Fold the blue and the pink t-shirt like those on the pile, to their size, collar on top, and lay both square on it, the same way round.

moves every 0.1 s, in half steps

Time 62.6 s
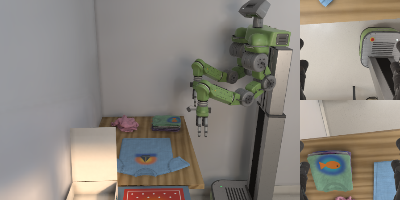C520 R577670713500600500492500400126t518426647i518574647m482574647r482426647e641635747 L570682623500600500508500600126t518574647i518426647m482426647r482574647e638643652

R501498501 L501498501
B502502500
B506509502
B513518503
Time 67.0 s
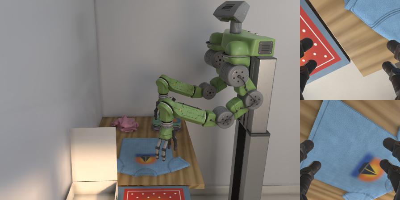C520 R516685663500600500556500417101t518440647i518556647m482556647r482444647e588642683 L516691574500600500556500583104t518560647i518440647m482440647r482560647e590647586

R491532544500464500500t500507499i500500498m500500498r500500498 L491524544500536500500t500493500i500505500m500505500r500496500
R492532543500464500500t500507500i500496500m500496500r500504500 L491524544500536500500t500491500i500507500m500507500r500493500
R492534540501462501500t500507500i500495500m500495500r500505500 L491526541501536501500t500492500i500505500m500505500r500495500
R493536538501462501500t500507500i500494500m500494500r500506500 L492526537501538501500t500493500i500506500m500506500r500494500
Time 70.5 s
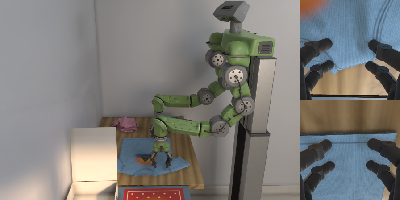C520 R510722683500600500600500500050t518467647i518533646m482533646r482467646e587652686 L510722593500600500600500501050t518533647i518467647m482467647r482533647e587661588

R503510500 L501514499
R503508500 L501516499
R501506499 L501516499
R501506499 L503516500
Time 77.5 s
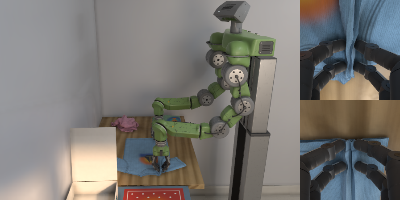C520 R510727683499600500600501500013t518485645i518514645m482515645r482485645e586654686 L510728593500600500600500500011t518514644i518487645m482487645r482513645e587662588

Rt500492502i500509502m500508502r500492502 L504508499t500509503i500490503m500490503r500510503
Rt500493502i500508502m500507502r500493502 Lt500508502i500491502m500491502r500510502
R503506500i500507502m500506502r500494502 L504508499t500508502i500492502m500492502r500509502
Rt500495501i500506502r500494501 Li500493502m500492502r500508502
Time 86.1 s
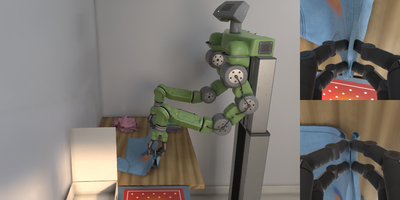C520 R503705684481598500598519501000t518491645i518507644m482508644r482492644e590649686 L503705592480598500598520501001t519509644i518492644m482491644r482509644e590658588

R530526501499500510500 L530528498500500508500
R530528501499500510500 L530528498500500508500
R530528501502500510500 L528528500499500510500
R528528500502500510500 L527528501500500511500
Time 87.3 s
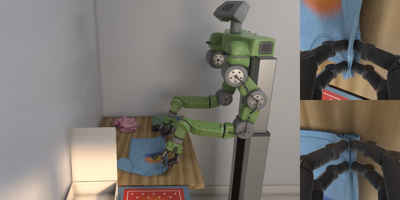C520 R518721684463593500593537501000t518491645i518507644m482508644r482492644e617654687 L518721592462593500593538501001t519509644i518492644m482491645r482508644e618662586

R521516501 L523516500500500506500
R523514500500500506500r500532480 L523516500500500506500m500532480
R520514500 L520514500
R518514501499500504500 L518514501500500503500
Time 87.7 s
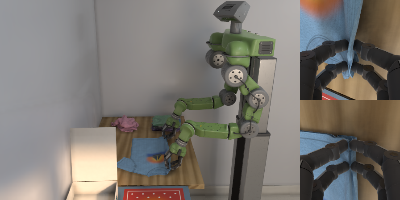C520 R522724684460592500592540501000t518491645i518507644m482508644r482492645e623654687 L523724593459591500591541501001t519509644i518492644m482491645r482508644e624661585

R516510501499500504500t500522487 L514510500500500506500
R516510501500500503500 L514510500
L510506498
R504502501501500501500
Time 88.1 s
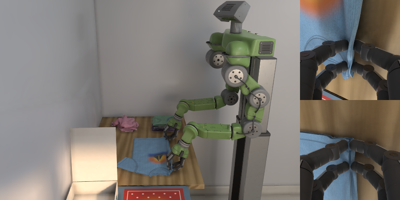C520 R525725684458591499591542501000t518491645i518507644m482508644r482492645e626654687 L525726592458591500591542501001t519509644i518492644m482491645r482508644e627660584

L500500500
hold
R500500500
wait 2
L499500499
hold
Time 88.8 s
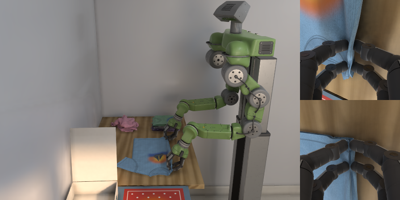C520 R525725684458591500591542501000t518491645i518507644m482508644r482492645e627654687 L525726592458591500591542501001t519509644i518492644m482491645r482508644e627660584

hold
L500500500
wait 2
Rt500520489i500473484m500472483r500529482 Lt500484492i500524487m500525486r500476487
Rt500510495i500486493m500485493r500516492 L501498501t500487494i500520490m500521489r500480490
R501498499t500497500i500503501m500502500r500498500e503510500 L501496501t500492497i500514494m500515493r500486494e501498499
R501496499t500493502i500509503m500508503r500493502e504510501 L503494500t500501500i500502499m500503499r500498500
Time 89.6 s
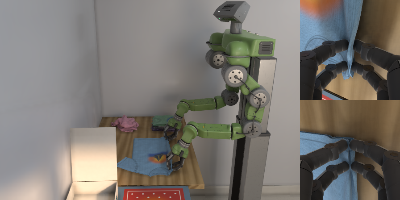C520 R525725683458591500591542501003t518490645i518508644m482509645r482491645e627654688 L525725593457591500591543501002t519509645i518492644m482491645r482509644e627660584

R500496497t500487502i500516503m500514502r500486502e504510501 Lt500510502i500489502m500490501r500511502e503496500
R500496497t500492502i500510503m500509502r500490502e501506501 L503494500t500507502i500492502m500493501r500508502
R500496497t500493501i500509501m500509501r500490501e501508501 L501494501500502500500t500512501i500486502m500487501r500514502e501496499
R503496497t500499500i500502500m500502500r500498500e501506501 L501496501t500504500i500495501m500495501r500505501
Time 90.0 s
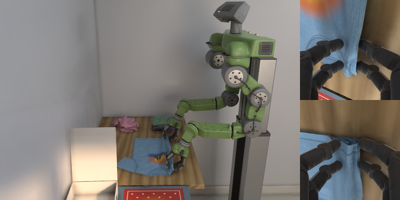C520 R525724683458591500591542501026t518479647i518521647m482521647r482479647e627656688 L525724593458591500591542501023t519520646i518481646m482481646r482519646e628660584

Rt500494500i500506500m500506500r500494500 L503498500t500507500i500492500m500492500r500508500
R501496499t500499500i500502500m500502500r500499500 L503496500t500502500i500497500m500497500r500503500
R504488499499500499500t500494500i500506500m500506500r500494500 L503488500499500499500t500506500i500493500m500493500r500507500
R507480498499500496500t500499500i500502500m500502500r500499500 L506480500499500496500t500503500i500497500m500497500r500503500
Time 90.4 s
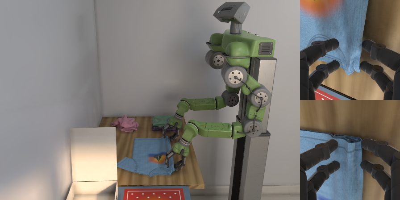C520 R526723683458591499591542501034t518475647i518525647m482525647r482475647e628656688 L526723593458591500591542500034t519525646i518475647m482475646r482525646e628659584

R506474500500500492500t500494500i500506500m500506500r500494500 L508474500498500493500t500506500i500494500m500494500r500506500
R504472501500500492500t500499500i500502500m500502500r500499500 L507472501500500492500t500503500i500497500m500497500r500503500
R503472500500500492500t500494500i500507500m500507500r500493500 L503472500501500490500t500506500i500493500m500493500r500506500
R500472500501500490500t500495500 L499472499501500490500r500505500
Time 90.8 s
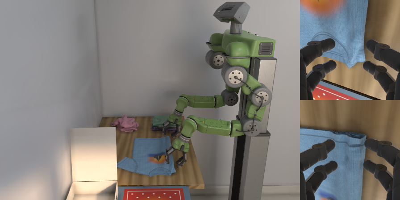C520 R527717683464593499593536501044t518470647i518530647m482530647r482470647e627655688 L527717593464593500593536500045t519531646i518470647m482470646r482530646e627658584

R493474499501500487500 L493474499500500489500
R483476500500500486500 L484476502500500486500
R472476500500500486500 L469476500501500484500
R458476501500500486500 L458476501500500483500
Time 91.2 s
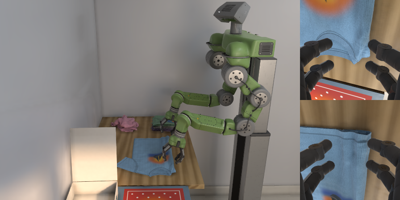C520 R523712683473596500596527501050t518467647i518533647m482533647r482467647e618655687 L523712593473596500596527500050t519533646i518467647m482467646r482533646e618658586

R445478499500500483500e453500496 L446478498498500484500e411508508
R439482499500500483500 L442482499498500484500
R439488499501500482500 L439488499501500484500
R441492501501500484500 L441492501501500484500
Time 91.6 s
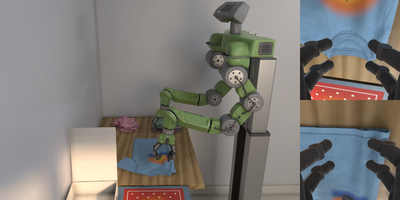C520 R511709683485599500599515501050t518467647i518533647m482533647r482467647e600654686 L511709593484599500599516500050t519533646i518467647m482467646r482533646e600659587

R445498499501500487500 L443498501501500487500
R445502499500502492500 L446502501498500490500
R445506499500500492500 L445504499500500492500
R445508499500500492500 L445506499500500492500
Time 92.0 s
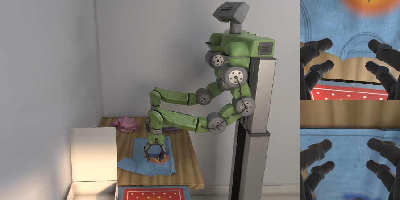C520 R499710683492600500600508501050t518467647i518533647m482533647r482467647e583653686 L500710593492600500600508500050t519533646i518467647m482467646r482533646e583656588

R448508499500500492500 L448510499501500493500
R453510499500500494500 L453512499500500494500
R462512499500500494500 L462512499500500494500
R469514500500500494500 L469512500500500494500
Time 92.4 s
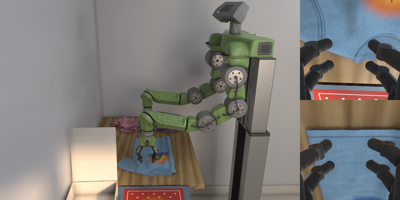C520 R489713682498600500600502501050t518467647i518533647m482533647r482467647e569651685 L490713592498600500600502500050t519533646i518467647m482467646r482533646e570654589

R477514500 L477514500
R484516499500500497500 L486516500500500497500
R490520499 L492520500
R494524500 L492522500
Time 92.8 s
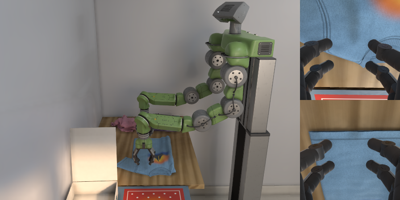C520 R486717682501600500600499501050t518467647i518533647m482533647r482467647e563650685 L487717592500600500600500500050t519533646i518467647m482467646r482533646e564653589

R496524501 L494526500
R497522500 L497522500
L500512500
R503504500
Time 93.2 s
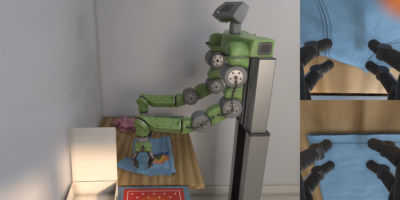C520 R485721682501600500600499501050t518467647i518533647m482533647r482467647e562651685 L486721592500600500600500500050t519533646i518467647m482467646r482533646e563654589

hold
hold
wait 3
L503498500
hold
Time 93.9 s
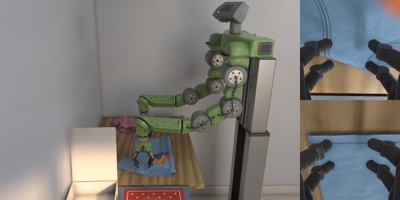C520 R485721682500600500600500501050t518467647i518533647m482533647r482467647e562651685 L486721592500600500600500500050t519533646i518467647m482467646r482533646e563654589

hold
hold
R501502499 L501500501
R501504499 L501504501
R501508499 L503508503
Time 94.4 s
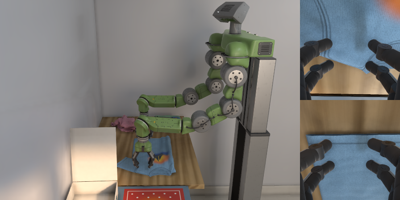C520 R485722682500600500600500501050t518467647i518533647m482533647r482467647e562651685 L486721593500600500600500500050t519533646i518467647m482467646r482533646e563654589

R500510497 L503512503
R501512496 L503514503
R500512497 L501514501
R500512497 L501512501
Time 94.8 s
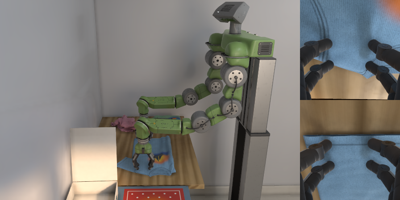C520 R485725682500600500600500501050t518467647i518533647m482533647r482467647e562652685 L486724593500600500600500500050t519533646i518467647m482467646r482533646e563655589

R501510499 L501510501
R503510497 L503510503
R501506499 L503506503
R501502499500500503500 L501502501
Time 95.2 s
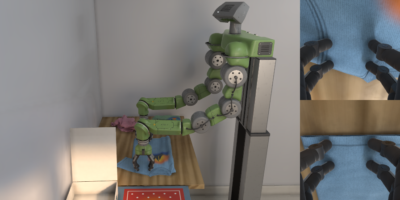C520 R485727681500600500600500501050t518467647i518533647m482533647r482467647e561653685 L486726594500600500600500500050t519533646i518467647m482467646r482533646e563655589

hold
hold
hold
L503500500500498500500
R503502500 L503502500
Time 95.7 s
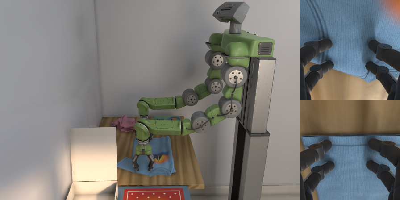C520 R485727681499600500600501501050t518467647i518533647m482533647r482467647e562653685 L486727594500600500600500501050t519533646i518467647m482467646r482533646e563655589

R503504500 L503506500
R503504500 L501508499
R503504500 L501508499
L503510500
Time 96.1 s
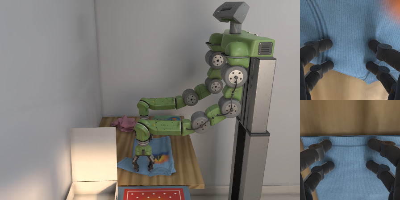C520 R485727681499600500600501501050t518467647i518533647m482533647r482467647e562653685 L486727594500600500600500501050t519533646i518467646m482467646r482534646e562655589

R500506500
Rt500500499
R503506500 Lr500499501
Ri500500499r500500499 L503508500m500499501
Li500499501
hold
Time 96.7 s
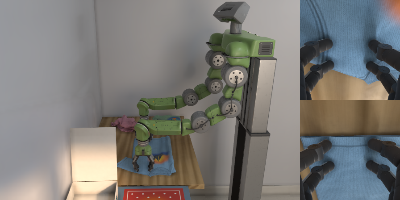C520 R485727681499600500600501501050t518467646i518533646m482533646r482467646e561653684 L486727594500600500600500501049t519533646i518468646m482468647r482534647e562655590

R503506500 Lt500500501r500498501
L504506499
Rt500500501i500500501r500500501 Li500498501
hold
L503508500i500498500r500498500
Ri500500501
Lt500500499
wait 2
Rt500501499i500499500r500501500 Li500499500m500501500
Rt500505499i500494499m500494499r500506499 L506508500t500496500i500506499m500506499r500493499
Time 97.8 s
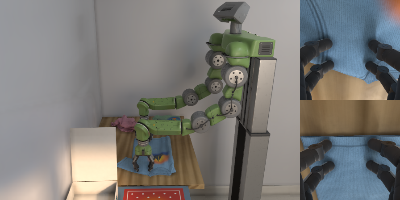C520 R485727681499600500600501501050t518468647i518533647m482533646r482467647e561653684 L486727594500600500600500501050t519533646i518467646m482468647r482533647e562655590

R506508500t500509498i500488498m500488498r500512498 L507506498t500491498i500513497m500513497r500487497
Rt500514497i500480495m500480495r500520495 L508506500t500485496i500522494m500522494r500478494
R507506501t500517495i500476493m500476493r500524492 L508506500t500481495i500526492m500526492r500474492
R508504500t500513497i500483495m500484495r500517495 Lt500487497i500517495m500517495r500482495
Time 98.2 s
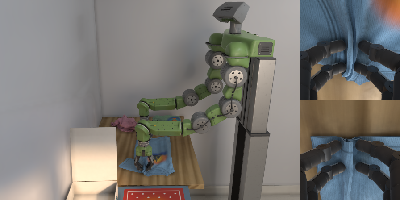C520 R485728681499600500600501501012t518484643i518512641m482512641r482489641e562653685 L487728594500600500600500501010t519516642i518490640m482490641r482510641e563656589

R508502500t500506499i500493499m500493499r500507499 L506502500t500494500i500507499m500507499r500493499
R507502501t500498502i500503503m500503503r500497503 L506502500t500502502i500496503m500498502r500502502
R507502501t500493504i500510505m500509505r500490505 L507502498t500507503i500489505m500491504r500509504
R507502501t500490504i500514505m500514505r500486505 L508504500t500510504i500485506m500486505r500514505
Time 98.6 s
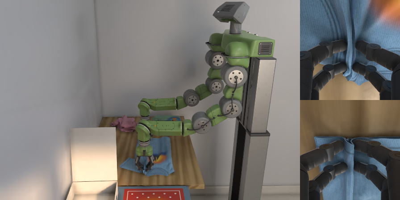C520 R486728681499600500600501501013t518484644i518513644m482513644r482486644e563654685 L487728594500600500600500501013t519516644i518487643m482487643r482513643e564656589

R506504500m500511504r500489504 L508504500m500489504r500512504
R506508500t500493503i500510503m500510503r500491503 L508508500t500507503i500490503m500490503r500510503
R508510500t500497501i500505502m500504502r500497501 Lt500502502i500497502m500497502r500504502
Rt500503500i500497500m500497500r500504499 L508510500t500499500i500503500m500503500r500497500
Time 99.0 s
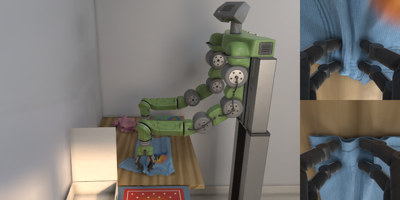C520 R487727681498600500600502501027t518478647i518521646m482520646r482479646e564654685 L488727594499600500600501501025t519521646i518479646m482479646r482520646e564656589

R508510500t500508497i500490497m500490497r500511496 Lt500494498i500511497m500511497r500490497
R508510500t500514495i500482493m500482493r500520493 L508510500t500487496i500520493m500520493r500481494
R508508500t500519493i500474489m500475489r500526489 L508508500t500484494i500524490m500524490r500477490
R508504500t500515494i500479490m500479490r500521490 L508504500t500485494i500520491m500520491r500480491
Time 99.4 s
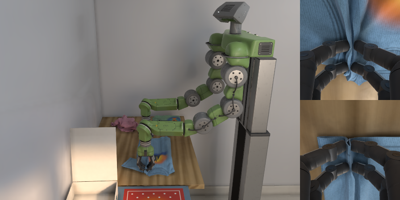C520 R488728681499600500600501501001t518490642i518506641m482508642r482492642e565654685 L489728594500600500600500501002t519511643i518493642m482491643r482508642e565657589

R508504500t500511496i500485494m500483493r500517492 L508504500t500489496i500514494m500516493r500484493
Rt500510496i500486494r500517493 L508504500t500491497i500513495m500514494r500486495
R508506500t500511496i500484493m500482492r500519492 L508504500t500490496i500516493m500517492r500484493
R510508501t500513495i500483492m500481491r500520491 L508506500t500488495i500518492m500519491r500482492
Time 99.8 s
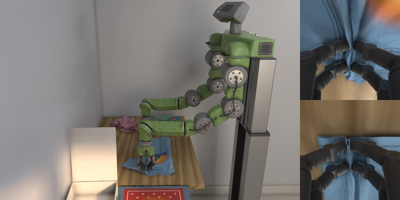C520 R489728681499600500600501501000t518490643i518506642m482508643r482492643e566655685 L490728594500600500600500501002t519510644i518493643m482491643r482508643e566657589

R510508501t500516493i500479489m500477488r500524487 L508508500t500486493i500521489m500522488r500479489
R510510501t500517492i500477487m500475486r500526485 L508508500t500484493i500523488m500525487r500477488
R510510501t500519490i500475485m500473484r500528483 L508508500t500482491i500526485m500528484r500474485
R511508500t500520490i500474484m500471483r500529482 L510508501t500480489i500528483m500530482r500472483
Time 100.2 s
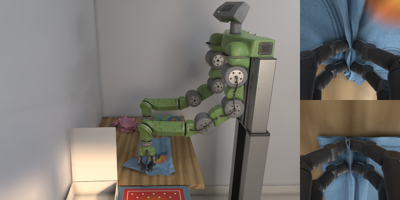C520 R489728681498600500600502501000t518490644i518506643m482508643r482492643e567655685 L490728594499600500600501501001t519509644i518492643m482491644r482508643e567657589

Ri500473484r500530482 L511510500t500480489i500529482r500471482
R510510501t500520489m500471482
R510508501i500473483 L510508498
hold
